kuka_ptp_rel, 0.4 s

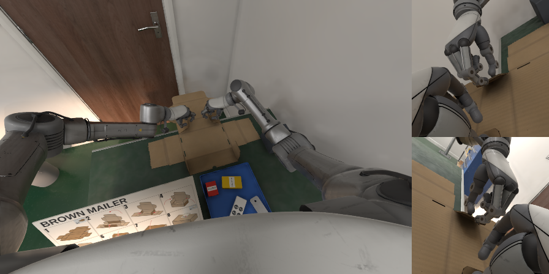R joints 34 20 -19 72 75 -72 -65, 669 -113 46, 4 26 -97, 16 95 26, 7, tips 17 35 122, 18 69 124, 7 47 80, -11 43 72. L joints 59 36 -98 78 12 0 60, 654 2 46, 11 -24 -97, -44 86 -26, 7, tips 17 -35 122, 18 -69 124, 7 -47 80, -11 -44 72. Torso joints 824. Base. Head -9 57. Camera 126 -11 728, 53 -8 -84, -15 -99 0

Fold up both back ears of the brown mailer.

R: PTP_REL {A1 -0.17, A2 -1.71, A3 1.93, A4 -6.49, A5 4.16, A6 1.87, A7 -8.04}
R: GRIP(10.9)
R: SET_thumb({thumb_x -0.4, thumb_y -1.4, thumb_z 0.5})
L: PTP_REL {A1 -7.28, A2 -2.77, A3 7.13, A4 -5.22, A5 -2.57, A6 3.43, A7 -5.17}
L: GRIP(11.5)
L: SET_thumb({thumb_x 0.0, thumb_y 2.3, thumb_z -0.3})
